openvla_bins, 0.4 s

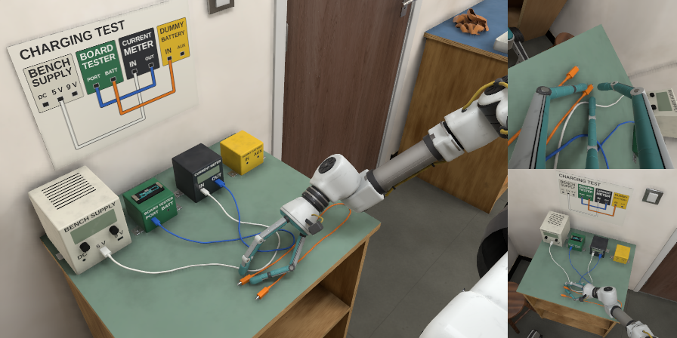R -14 227 941, -68 73 -5, -73 -67 15, 25, tips 0 -19 200, 16 9 200, -17 9 199. Camera 1593, -1 -77 -64

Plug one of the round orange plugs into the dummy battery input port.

122 133 122 128 104 110 41 128 128 128 128 128 128 128 128 129
